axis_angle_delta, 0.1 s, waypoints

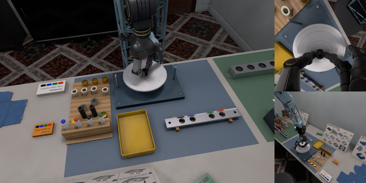R 495 -204 103, -2 3 -100, -63 78 4, 21, tips 0 -24 175, 30 94 176, 0 20 177, -30 94 176. Base. Camera 1010 -391 620, -62 18 -77, 34 94 -6

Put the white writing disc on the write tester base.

position: -0.1 -0.1 -0.2; gripper: 0.7; thumb: 0.0 1.5 -0.5; middle: 0.0 -2.3 -1.0; ring: 0.0 0.0 0.0
base: 0.0 0.0 0.0
